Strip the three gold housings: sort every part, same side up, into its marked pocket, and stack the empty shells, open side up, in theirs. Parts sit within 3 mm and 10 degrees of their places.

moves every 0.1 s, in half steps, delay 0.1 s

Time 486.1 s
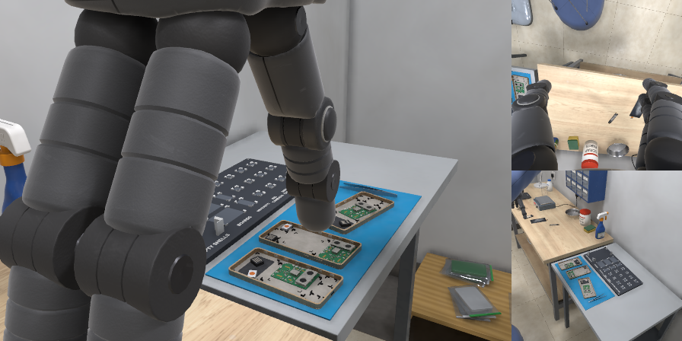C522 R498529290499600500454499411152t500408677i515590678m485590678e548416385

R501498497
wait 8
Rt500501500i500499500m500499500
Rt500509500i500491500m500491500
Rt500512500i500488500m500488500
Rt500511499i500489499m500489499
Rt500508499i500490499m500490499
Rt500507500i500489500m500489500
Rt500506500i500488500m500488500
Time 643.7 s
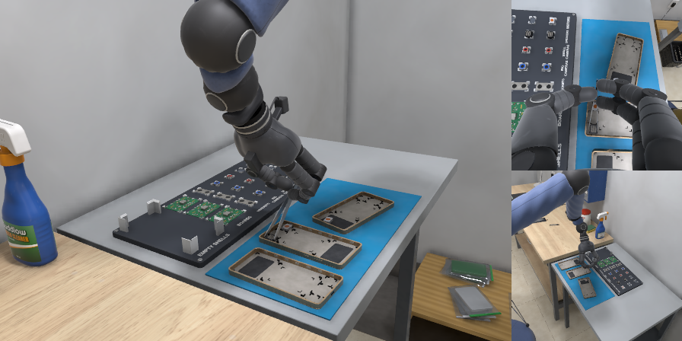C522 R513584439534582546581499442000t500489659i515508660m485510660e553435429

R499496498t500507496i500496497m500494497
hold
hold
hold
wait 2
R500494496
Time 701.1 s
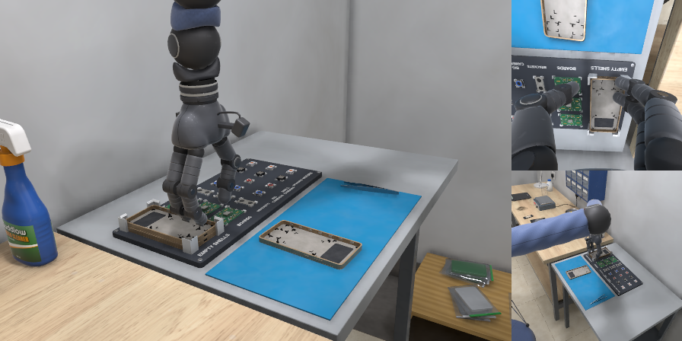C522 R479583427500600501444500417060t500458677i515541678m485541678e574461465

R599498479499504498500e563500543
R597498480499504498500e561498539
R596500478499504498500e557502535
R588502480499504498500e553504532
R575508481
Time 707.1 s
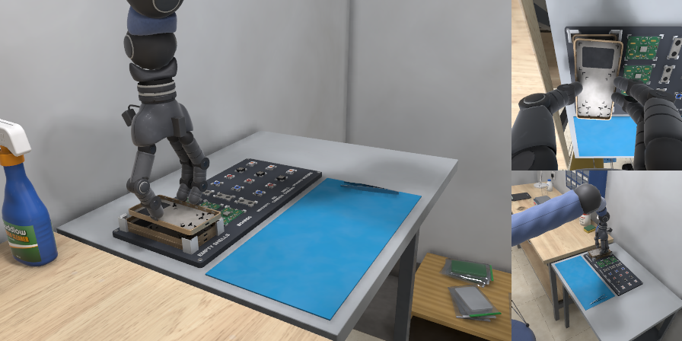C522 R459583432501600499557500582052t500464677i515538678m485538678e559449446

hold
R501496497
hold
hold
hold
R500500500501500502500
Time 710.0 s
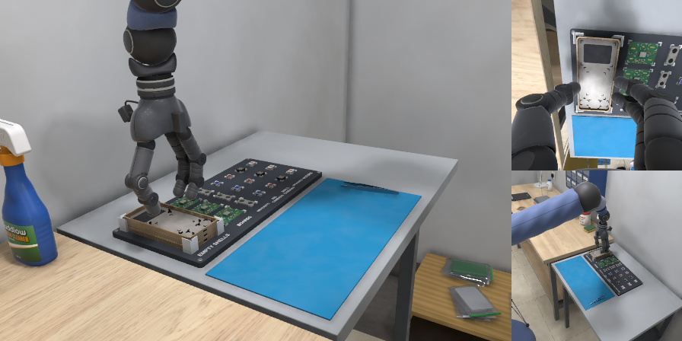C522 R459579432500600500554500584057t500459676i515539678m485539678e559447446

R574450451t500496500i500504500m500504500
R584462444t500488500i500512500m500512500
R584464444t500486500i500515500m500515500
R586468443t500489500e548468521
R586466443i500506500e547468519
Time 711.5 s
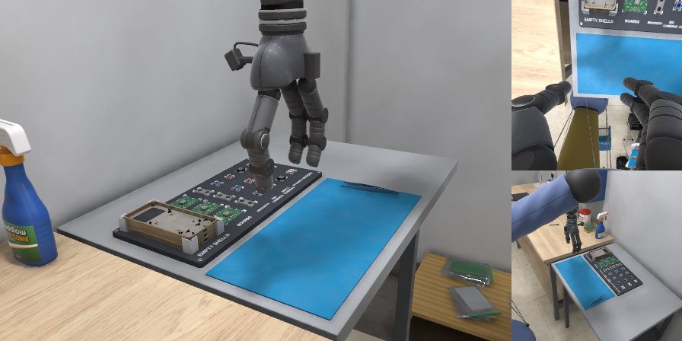C522 R508557400499600500554500584089t500444676i515555678m485555678e589423457

hold
hold
hold
hold
hold
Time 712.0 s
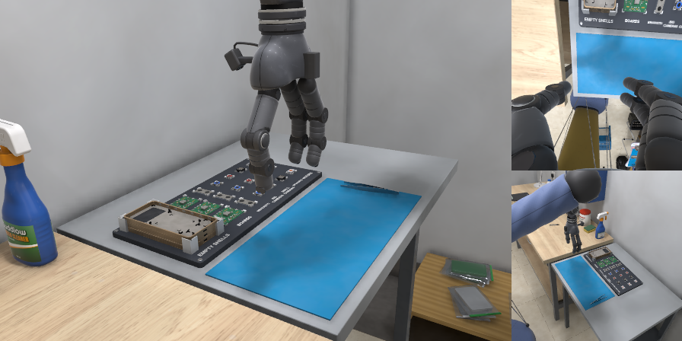C522 R508557400500600500554500584089t500444676i515555678m485555678e589423457

hold
hold
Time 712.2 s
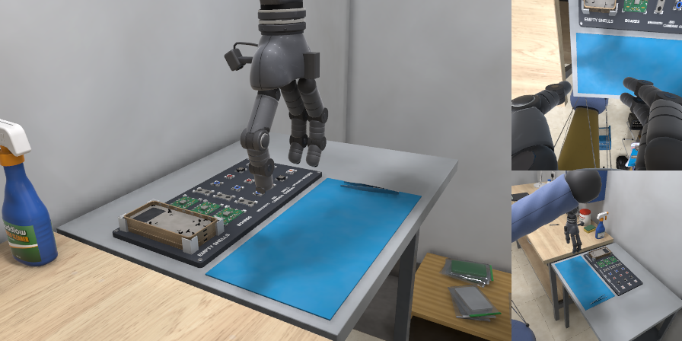C522 R508557401500600500554500584089t500444676i515555678m485555678e589423457

hold
hold
hold
hold
hold
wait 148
done
